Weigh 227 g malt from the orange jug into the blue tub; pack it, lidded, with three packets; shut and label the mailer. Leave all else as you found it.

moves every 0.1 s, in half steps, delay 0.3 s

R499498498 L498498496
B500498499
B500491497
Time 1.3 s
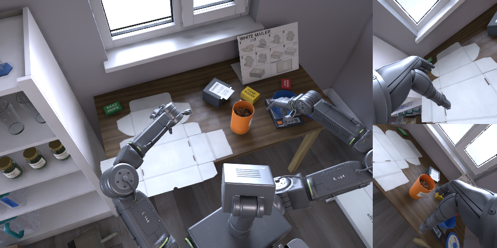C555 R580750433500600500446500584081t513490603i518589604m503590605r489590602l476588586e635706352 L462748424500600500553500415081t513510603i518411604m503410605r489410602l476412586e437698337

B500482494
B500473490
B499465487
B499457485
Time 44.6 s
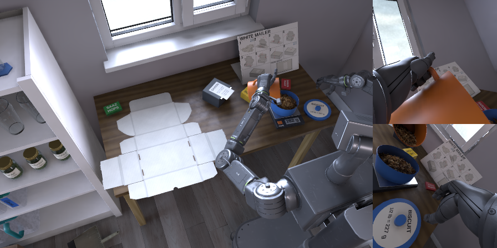C555 R656786498490599510432486572042t513512605i518565605m504569605r490569602l477572592e717737416 L586765500549554569512574434000t545416565i519462547m504463544r489465540l476463549e529783395

R497498497499500498500t500503499i500496500m500499500 L437496479494490439500
R476496500496500495500t500501500i500499500 L441500459496484440500
R448492507490502489500t500501500m500499500 L443504443499478441500l500500499
R411490513483504483500i500501500e435462574 L441506430500472443500
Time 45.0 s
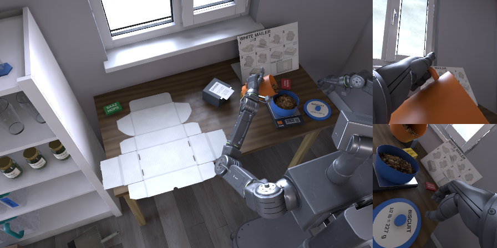C555 R656786498490599510432486572029t513519605i518559605m504560605r490561602l477562592e717738416 L575764501565536567538561430000t545416565i519462547m504463544r490465540l476463548e528788391

R384488516477506480500 L440508424500470443500e602576422
R368486519474506477500 L440508422500468443500e601562422
R361486518473506475500 L442510423502470442500l500500499e593548426
R359488519473506475500 L448522427502470446500e583536428
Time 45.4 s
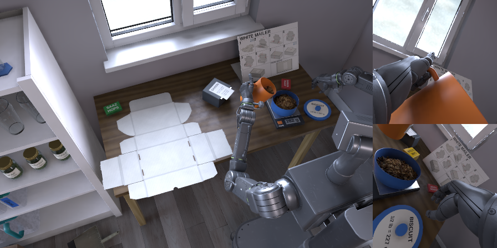C555 R647786500497600503432495573026t513520605i518558605m504559605r490560602l477561592e713735422 L566764491565514575565542436000t545416565i519462547m504463544r490465540l476463548e538801380

R360490517473506475500 L454538435502474453500e574528431
R363496509480504481500 L469556453502482466500e549522440
R369502499487502486500 L482570471501490479500e524516451
R390508491 L493574485e507512464
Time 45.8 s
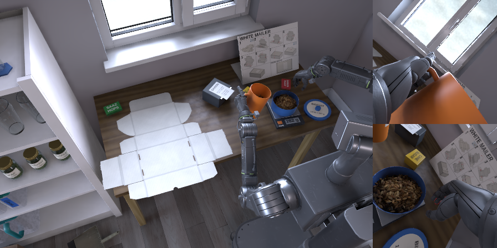C555 R624784503511598486436518574026t513520605i518559605m504559605r490560602l477561592e691727438 L556766479552494585585518450000t545416565i519462547m504463544r490465539l476463547e553811367

R418508490 L499568494l500500499e503508472
R452506491500500500500 L502546495e501504484
L503524497499500498500e499500494
R494500496 L501506497e498500501
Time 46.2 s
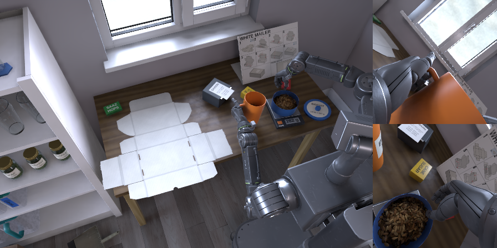C555 R603785503519596478438529573026t513520605i518559605m504559605r490560602l477561592e667725447 L552778475545487588589508455000t545416565i519462547m504463544r490465540l476463547e559814357

Le499500503
hold
hold
hold
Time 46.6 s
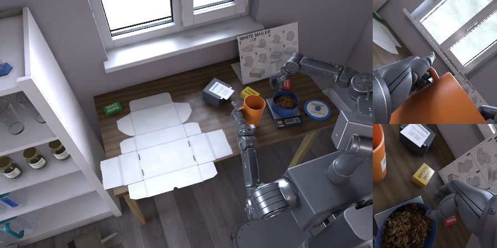C555 R599785503519596478439529573026t513520605i518559605m504559605r490560602l477561592e662725447 L552783474545487588589507455000t545416565i519462547m504463544r490465539l476464547e560814355

hold
hold
R501498497
R503498497
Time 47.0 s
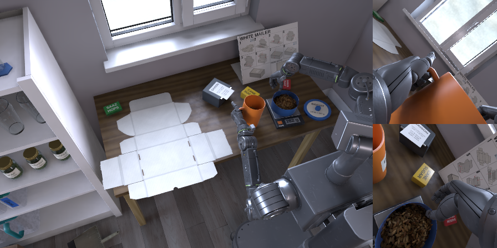C555 R599785503519596478438529573026t513520605i518559605m504559605r490560602l477561592e662725447 L552783474545487588589507455000t545416565i519462547m504463544r490465539l476464547e560815355

hold
R501498497
hold
hold
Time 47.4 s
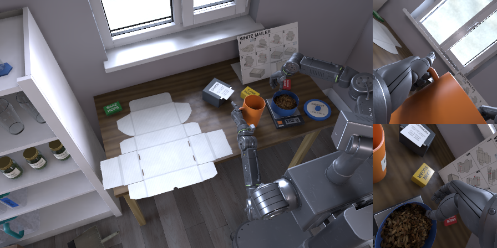C555 R599785503519596478438529573026t513520605i518559605m504559605r490560602l477561592e662725447 L552783475545487588589507455000t545416565i519462547m504463544r490465539l476464547e560815355

R501522497
R501542497
R501552497
R499544498
R501536497
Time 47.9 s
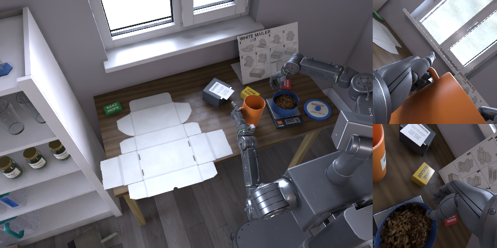C555 R599787503519596478438529573026t513520605i518559605m504559605r490560602l477561592e662726447 L552782474545487588589507455000t545416565i519462547m504463544r490465539l476464547e560815355

R501532497
R501532497
R499530498
R498530496
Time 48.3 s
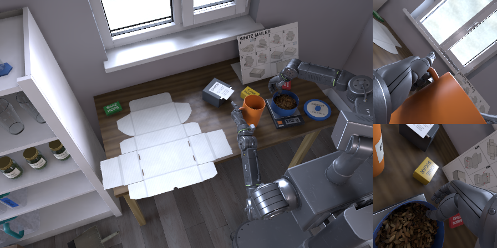C555 R599795503519596477438529573026t513520605i518559605m504559605r490560602l477561592e662730448 L552783475545488588589507455000t545416565i519462547m504463544r490465539l476464547e560815355

R498528496
R500520496
R501510497
hold
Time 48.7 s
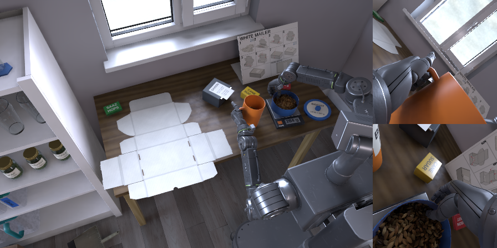C555 R599801503519596478438529573026t513520605i518559605m504559605r490560602l477561592e661733448 L552783475545488588589507455000t545416565i519462547m504463544r490465539l476464547e560815355

hold
hold
Rt500504500i500496500m500497500r500496500l500498500
Rt500505500i500495500m500495500r500495500l500496500
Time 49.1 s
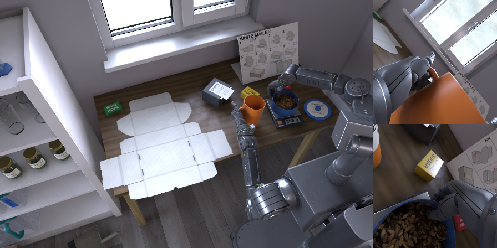C555 R600803503519596478438529573026t513520605i518559605m504559605r490560602l477561592e661735449 L552782474545488588589507455000t545416565i519462547m504463544r490465539l476464547e560815355

Rt500505500i500494500r500495500l500496500
Rt500505500i500494500m500495500r500495500l500495500
Rt500505500i500494500m500495500r500495500l500494500
Rt500505500i500494500m500495500r500495500l500494500
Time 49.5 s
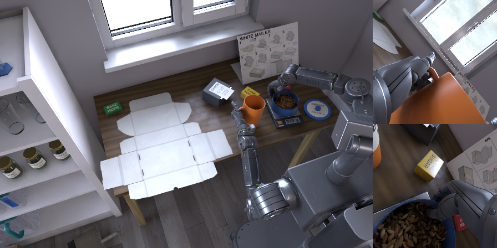C555 R600803503519596478438529573019t513524605i518555606m504556605r490556602l477559592e661735449 L552783475545488588589507455000t545416565i519462547m504463544r490465539l476464547e560815355

Rt500505500i500494500m500495500r500495500l500494500
Rt500505500i500494500m500495500r500495500l500494500
Rt500506500i500494499m500495500r500495500l500494500
Rt500501500i500494499m500495500r500495500l500494499
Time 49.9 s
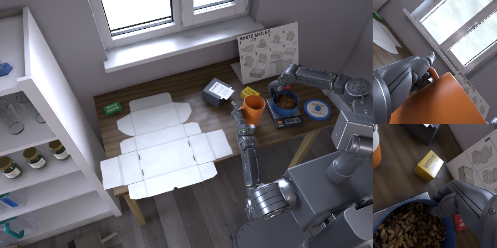C555 R600803503519596478438529573009t513528605i518549606m504550605r490551602l477553592e661735449 L552782475545487588589507455000t545416565i519462547m504463544r490465539l476464547e560815355

Ri500498499m500495500r500495500l500494499
Rt500501499m500495500r500494500l500494500
Rt500512497i499494498m500498499
Rt502523491i498488495m500496496
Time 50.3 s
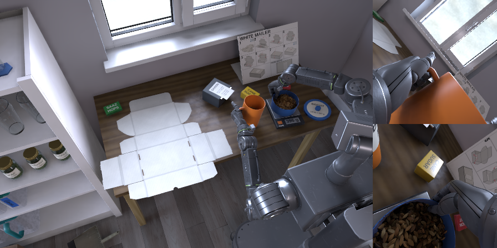C555 R600803503519596478438529573001t513530606i518544606m504544606r490544603l476545592e661735449 L552783474545488588589507455000t545416565i519462547m504463544r490465539l476464547e560815355

Rt504533484i498483492m500493495r501495497
Rt504533482i499482491
Rm501492496
Rt504532483
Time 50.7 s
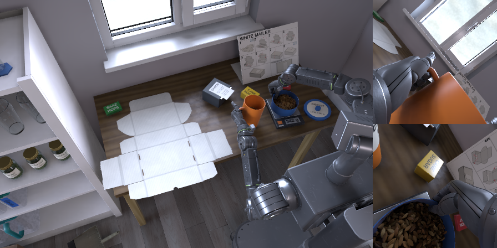C555 R600803503519596478438529573000t513532605i516543606m503543605r490541603l476540592e661735449 L552782474545487588589507455000t545416565i519462547m504463544r490465539l476464547e560815355

hold
hold
hold
hold
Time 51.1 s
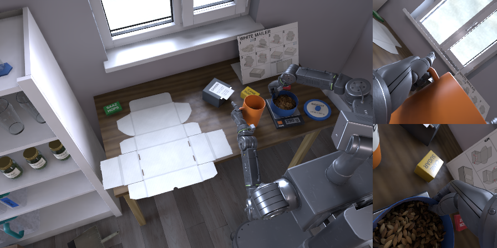C555 R600803503519596478438529573000t513533605i517544606m504543605r490540602l476540592e661735449 L552782475545488588589507455000t545416565i519462547m504463544r490465539l476464547e560815355

hold
hold
R498494496
R498484496
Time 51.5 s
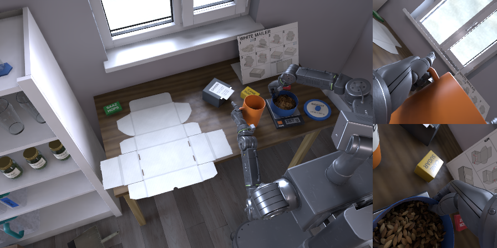C555 R600803503518596478438529573000t513533605i517544606m504543605r490540602l476540592e661735449 L552783475545488588589507455000t545416565i519462547m504463544r490465539l476464547e560815355

R498474496
R501464497
R501462497
R501460497
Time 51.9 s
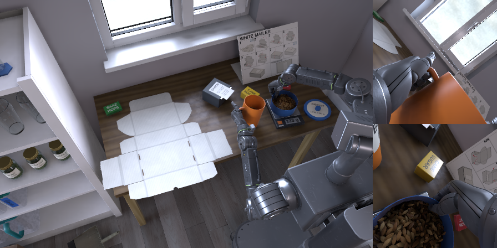C555 R599802503519596478438529573000t514533605i517544606m504543605r490539602l476540592e661734449 L552783475545488588589507455000t545416565i519462547m504463544r490465539l476464547e560815355

R498464496e493480499
R498474496
hold
hold
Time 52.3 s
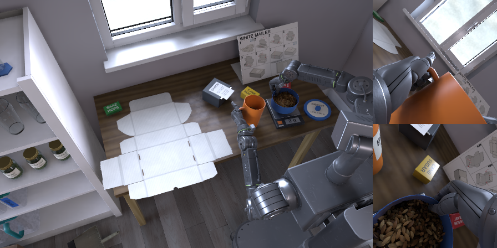C555 R600796503518596478438529573000t514533605i517544606m504543605r490539602l476540592e662732448 L552782475545488588589507455000t545416565i519462547m504463544r490465539l476464547e560815355

hold
hold
hold
hold
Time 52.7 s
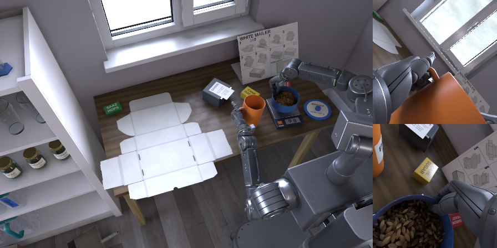C555 R599794503519596478438529573000t514534605i517544606m504543605r490539602l476540592e662730448 L552783475545488588589507455000t545416565i519462547m504463544r490465539l476464547e560815355

hold
hold
hold
hold
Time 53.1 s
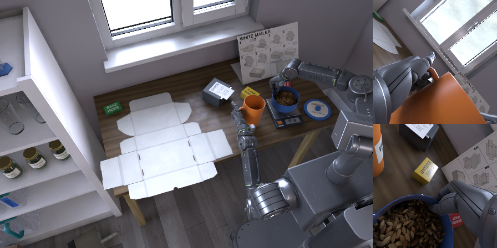C555 R599794503519596478438529573000t514534605i517544606m504543605r490539602l476540592e662730448 L552783475545488588589507455000t545416565i519462547m504463544r490465539l476464547e560815355

hold
hold
hold
hold
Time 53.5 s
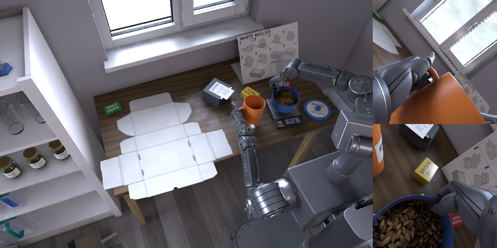C555 R599794503519596478438529573000t514534605i517544606m504543605r490539602l476540592e662730448 L552783475545488588589507455000t545416565i519462547m504463544r490465539l476464547e560815355

hold
hold
hold
hold
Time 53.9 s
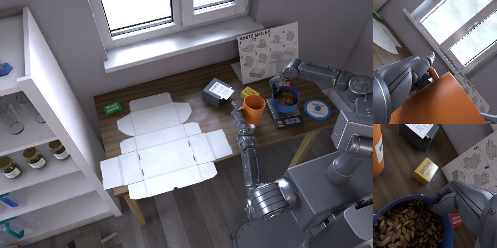C555 R599794503519596478438529573000t514534605i517544606m504543605r490539602l476540592e662730448 L552783475545488588589507455000t545416565i519462547m504463544r490465539l476464547e560815355

hold
hold
hold
hold
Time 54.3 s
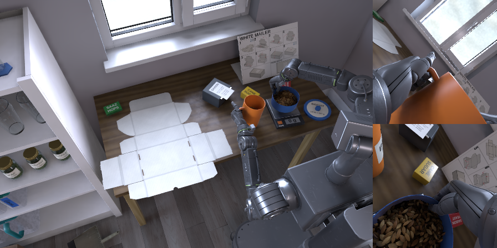C555 R599794503519596478438529573000t514534605i517544606m504543605r490539602l476540592e662730448 L552783475545488588589507455000t545416565i519462547m504463544r490465539l476464547e560815355

hold
hold
hold
hold
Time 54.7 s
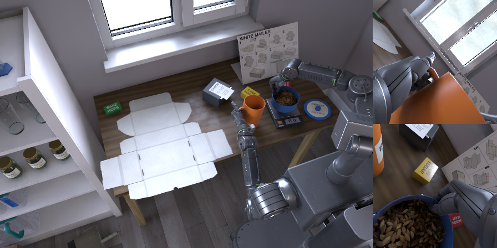C555 R599794503519596478438529573000t514534605i517544606m504543605r490539602l476540592e662730448 L552783475545488588589507455000t545416565i519462547m504463544r490465539l476464547e560815355

hold
hold
hold
hold
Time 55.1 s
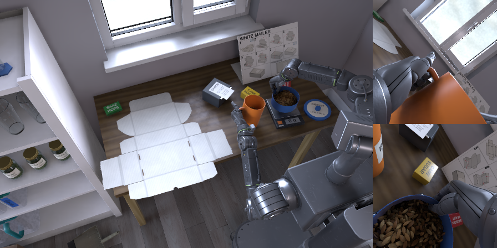C555 R599794503519596478438529573000t514534605i517544606m504543605r490539602l476540592e662730448 L552783475545488588589507455000t545416565i519462547m504463544r490465539l476464547e560815355

hold
hold
hold
hold
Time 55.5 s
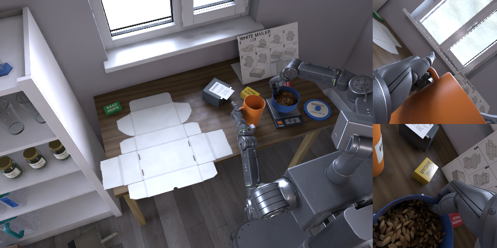C555 R599794503519596478438529573000t514534605i517544606m504543605r490539602l476540592e662730448 L552783475545488588589507455000t545416565i519462547m504463544r490465539l476464547e560815355

R497482497500500500500
R494464496503500503500
R489438494507500506500
R485420492510498508500
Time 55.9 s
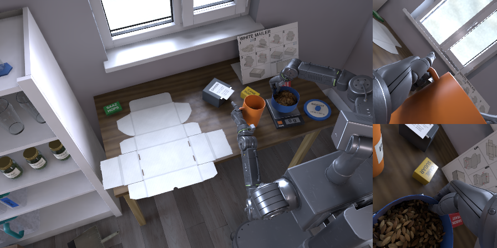C555 R599794503519596478438529573000t514534605i517544606m504543605r490539602l476540592e662730448 L552783475545488588589507455000t545416565i519462547m504463544r490465539l476464547e560815355

R481404493512498512500
R481398491515496513500
R479398492515496513500e514458487
R479398492515496513500e509458487
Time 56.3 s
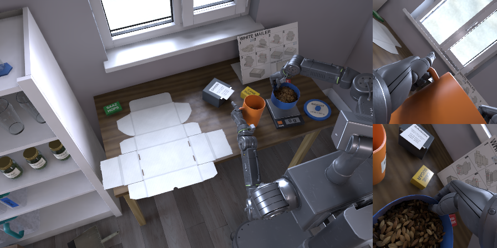C555 R597784503515597483437523574000t514534605i517544606m504543605r490539602l476540592e664726447 L552783475545487588589507455000t545416565i519462547m504463544r490465539l476464547e560815355

R472402493513496514500e501462488
R464408490513496514500
R452422491512498512500
R442436489514498511500
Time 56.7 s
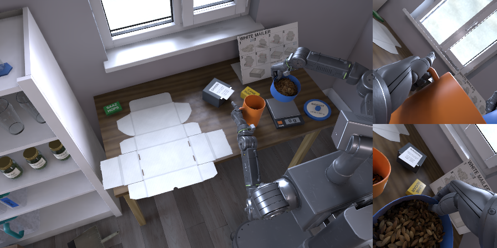C555 R594767502507599492434510574000t514534605i517544606m504543605r490539602l476540592e667719445 L552783475545487588589507455000t545416565i519462547m504463544r490465539l476464547e560814355

R434454491511498510500
R429468489510498508500
R424480489508498507500
R422486490508498507500e443494500
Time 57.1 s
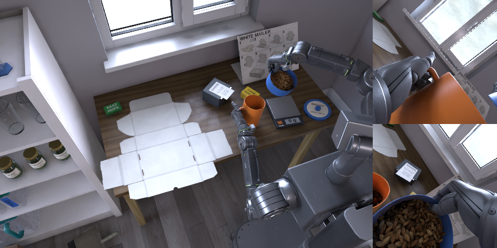C555 R585755502499600500432499574000t514534605i517544606m504543605r490539602l476540592e665714444 L552783475545488588589507455000t545416565i519462547m504463544r490465539l476464547e560814355

R422490488508498507500
R422490488508498507500
R422492488508498507500
R422492490508498507500
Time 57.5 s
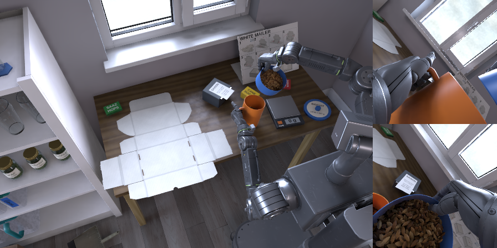C555 R572752501494600505432492572000t514534605i517544606m504543605r490539602l476540592e657713444 L552783475545488588589507455000t545416565i519462547m504463544r490465539l476464547e560814355

R422492490508498507500
R422490490508498507500
R426490488508498507500e436504490
R431492488508498507500
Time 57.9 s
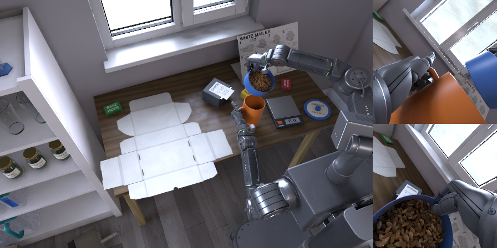C555 R558751500490599510431486571000t514533605i517544606m504543605r490539602l476540592e647713444 L552783475545488588589507455000t545416565i519462547m504463544r490465539l476464547e560815355

R445492490507500506500
R459494493506500504500
R478494495
R491496495
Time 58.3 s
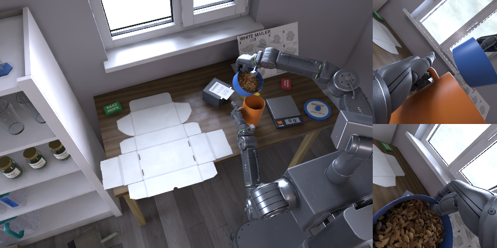C555 R545750498485598514431479570000t514534605i517544606m504543605r490539602l476540592e637714443 L552783474545487588589507455000t545416565i519462547m504463544r490465539l476464547e560814355

hold
hold
hold
hold
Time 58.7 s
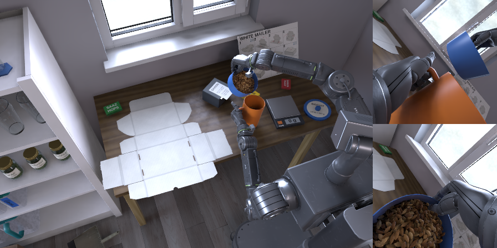C555 R541749498484597517431477569000t514533605i517544606m504543605r490539602l476540592e632714441 L552783474545487588589507455000t545416565i519462547m504463544r490465539l476464547e560814355

hold
hold
hold
hold
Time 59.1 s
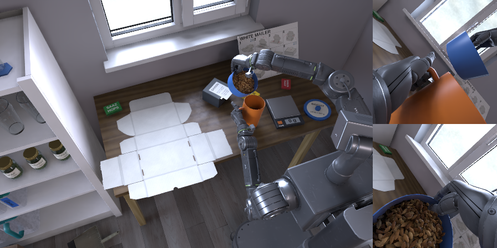C555 R541750498484597517431477569000t514533605i517544606m504543605r490538602l476540592e632714441 L552783474545487588589507455000t545416565i519462547m504463544r490465539l476464547e560814355

hold
hold
hold
hold
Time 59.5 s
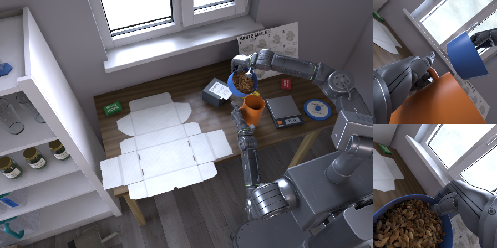C555 R541749498484597517431477569000t514533605i517544606m504543605r490538602l476540592e632714441 L552783474545487588589507455000t545416565i519462547m504463544r490465539l476464547e560814355

hold
hold
hold
R506492495504500505500
